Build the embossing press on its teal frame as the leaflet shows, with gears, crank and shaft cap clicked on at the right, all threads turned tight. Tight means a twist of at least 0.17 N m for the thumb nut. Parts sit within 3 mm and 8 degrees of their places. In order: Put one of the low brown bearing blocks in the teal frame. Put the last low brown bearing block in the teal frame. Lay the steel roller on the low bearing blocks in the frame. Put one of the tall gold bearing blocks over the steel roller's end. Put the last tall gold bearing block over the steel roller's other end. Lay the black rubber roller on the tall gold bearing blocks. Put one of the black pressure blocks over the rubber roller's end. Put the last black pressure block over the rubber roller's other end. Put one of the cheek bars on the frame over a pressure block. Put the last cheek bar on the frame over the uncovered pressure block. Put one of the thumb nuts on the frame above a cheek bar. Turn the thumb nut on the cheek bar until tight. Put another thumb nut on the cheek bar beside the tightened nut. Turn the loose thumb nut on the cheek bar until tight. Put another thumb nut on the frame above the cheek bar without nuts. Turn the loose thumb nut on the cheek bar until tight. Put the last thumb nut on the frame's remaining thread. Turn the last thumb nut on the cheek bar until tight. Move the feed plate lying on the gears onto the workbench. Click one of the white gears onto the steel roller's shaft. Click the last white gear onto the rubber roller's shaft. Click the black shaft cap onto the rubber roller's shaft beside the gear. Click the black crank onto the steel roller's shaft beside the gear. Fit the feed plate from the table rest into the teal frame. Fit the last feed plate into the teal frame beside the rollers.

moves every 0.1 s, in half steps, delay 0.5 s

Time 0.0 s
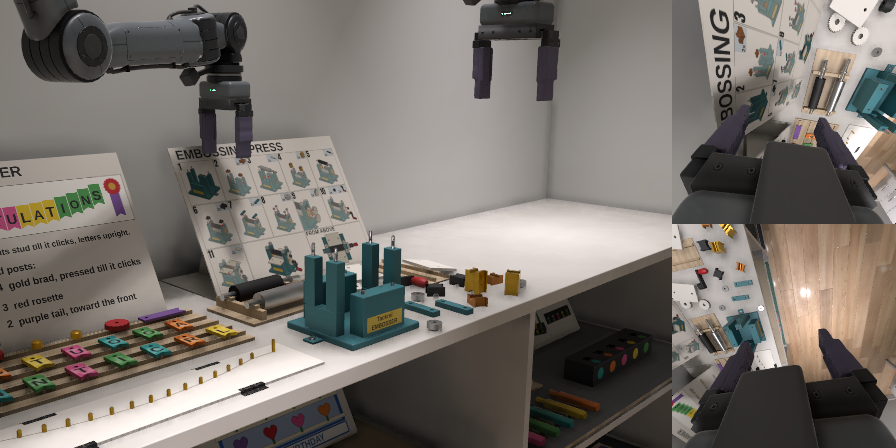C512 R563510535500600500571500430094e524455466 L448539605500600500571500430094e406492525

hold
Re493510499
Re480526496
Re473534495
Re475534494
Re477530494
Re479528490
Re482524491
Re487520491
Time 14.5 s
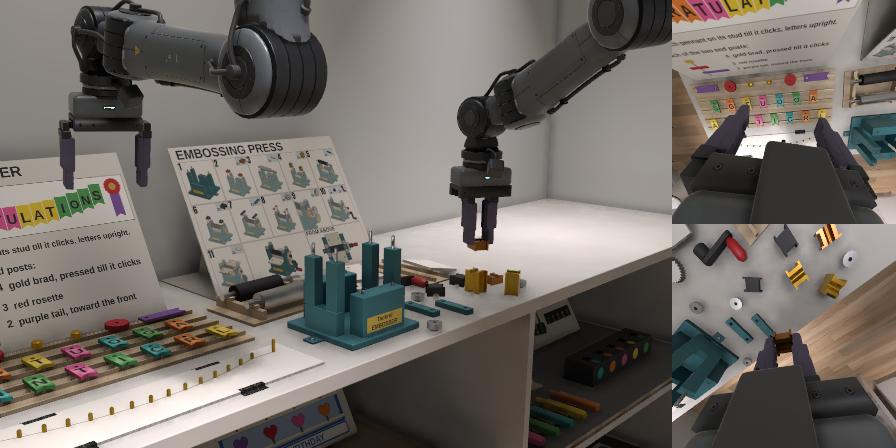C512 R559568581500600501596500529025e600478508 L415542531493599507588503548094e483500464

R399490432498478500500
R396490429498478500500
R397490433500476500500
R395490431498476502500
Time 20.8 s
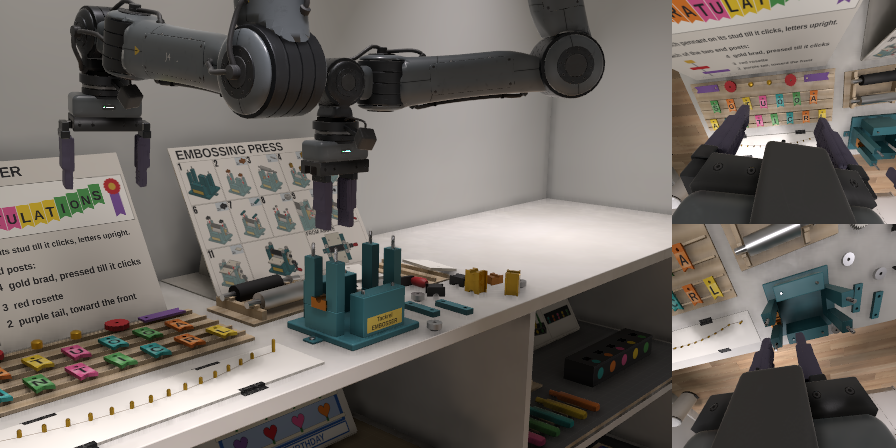C512 R501558543499600499578501563039e587498555 L415542531493599507588503548094e483500464

R581524587500552500500
R585526588502552500500e473490415
R587524590502550498500e446500429
R587524590502550498500e420512442
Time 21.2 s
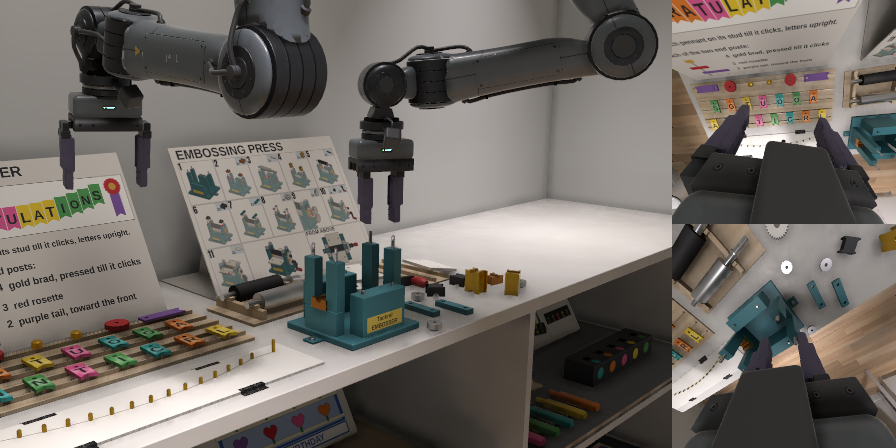C512 R522562565500600500597500523039e608489544 L415542531493599507588503548094e483500464

R583524587502552500500e406522468
R585524588500552498500
R585524588500552498500e427532533
R581528585500552500500e449532555
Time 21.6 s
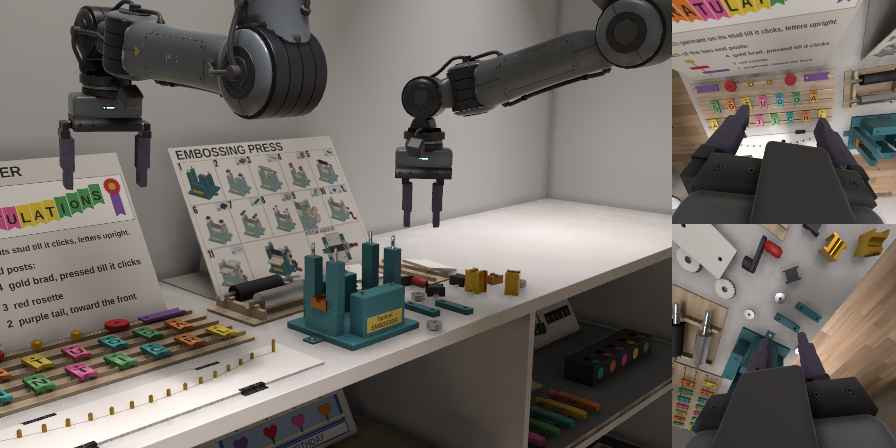C512 R541567584500600499599500483039e600486523 L415542531493599507588503548094e483500464

R578534584500548500500e469530567
R566548572502540498500e493522566
R544566547502528498500e522512555
R522570525500514498500
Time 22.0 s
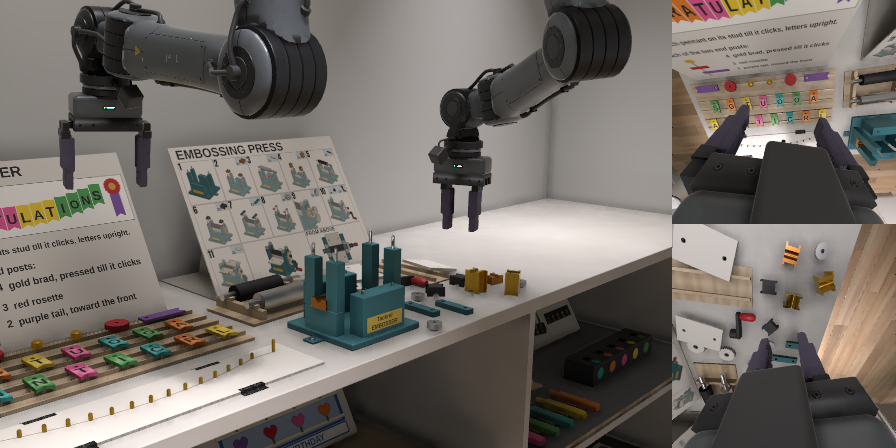C512 R560573603500600499584500446039e579492521 L415542531492599507588503548094e483500464

R506548511500506498500
R499524504
hold
R500502500
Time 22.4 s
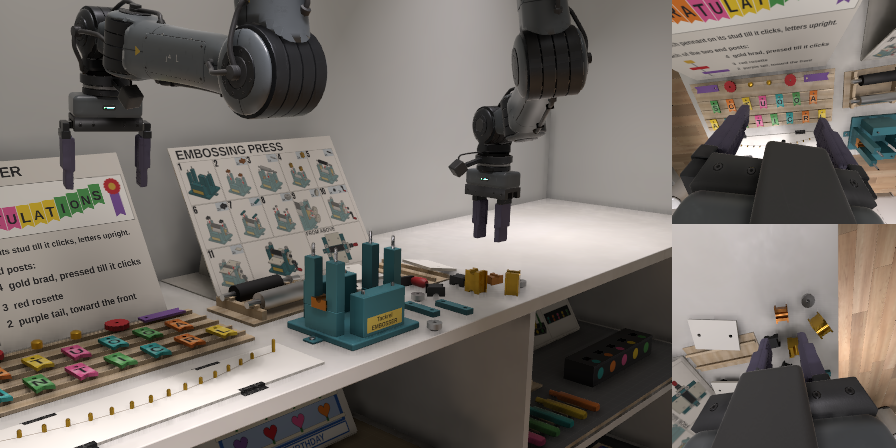C512 R574582617500600500565500424039e575497532 L415542531492599507588503548094e483500464

hold
hold
R500510500
R500520500
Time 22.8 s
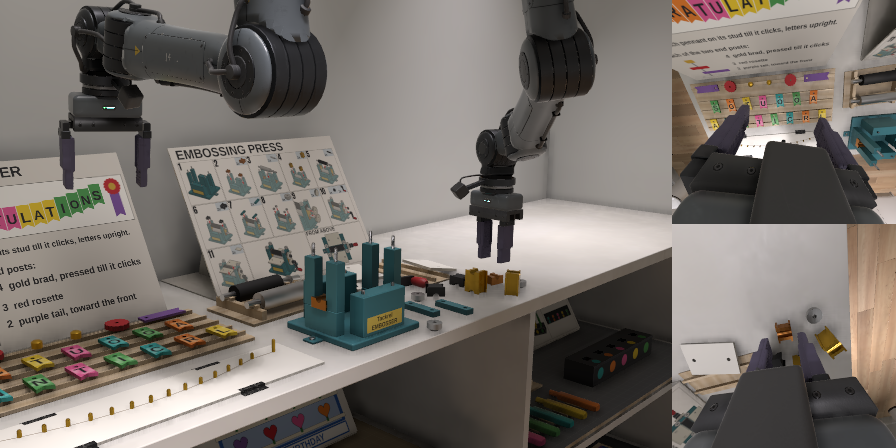C512 R576591619500600500562499421039e580498539 L415542531492599507588503548094e483500464

R498530498
R498534500
R498528500
R500518500
hold
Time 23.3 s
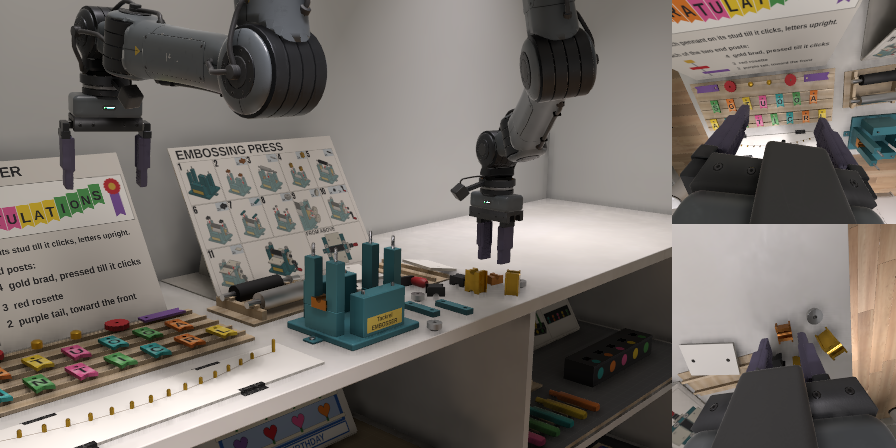C512 R576593619500600500562499421039e580498540 L415542531492599507588503548094e483500464

R500502500
R500500500500500502461
hold
hold
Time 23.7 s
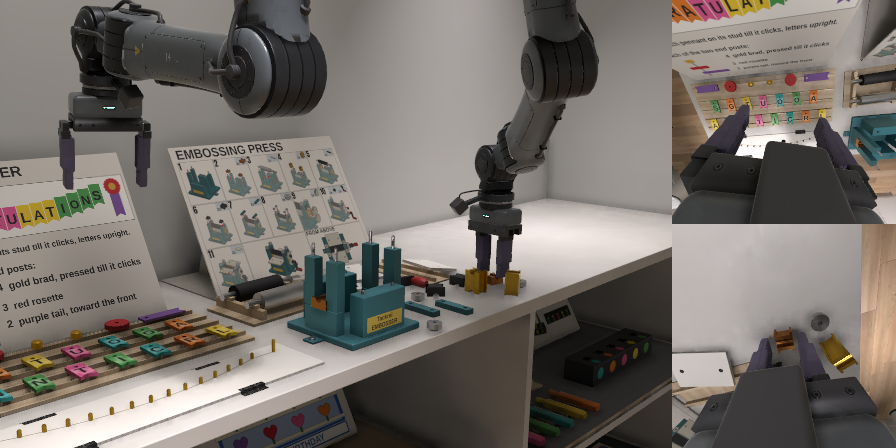C512 R576599619500600500562499421039e581498543 L415542531492599507588503548094e483500464

hold
hold
hold
hold
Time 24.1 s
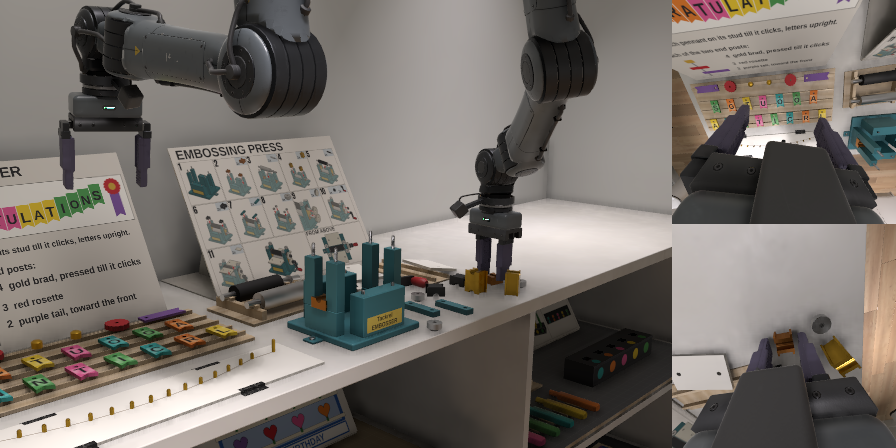C512 R576600619500600500562500421039e581498543 L415542531492599507588503548094e483500464

hold
hold
hold
R500500502
